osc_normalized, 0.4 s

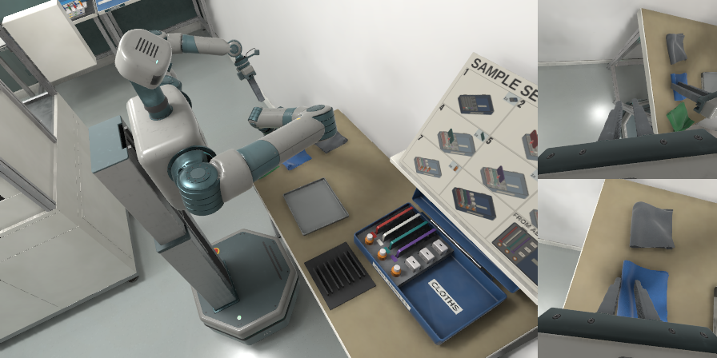R 468 179 19, 42 -1 -91, 6 -100 4, 31. L 460 470 117, 14 -42 -89, 0 -90 43, 23. Base. Camera 135 -803 1078, 12 63 -77, 90 -40 -18

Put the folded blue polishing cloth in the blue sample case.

[0.005, -0.045, -0.006, 0.000, 0.000, 0.000, 0.75, 0.000, 0.000, 0.000, 0.000, 0.000, 0.000, 0.64, 0.000, 0.000, 0.000]
